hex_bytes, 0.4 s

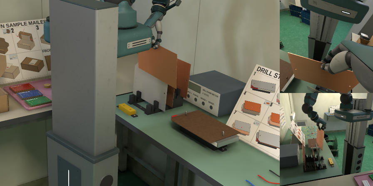R 94 533 1834, 30 90 -31, -83 8 -56, 0, tips 14 43 123, 21 52 126, 5 54 125. Base. Camera 849, 2 38 93, 100 -5 0

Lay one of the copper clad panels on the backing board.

BD97B38A694C616AB3FFF800800800800800800800800800800800800
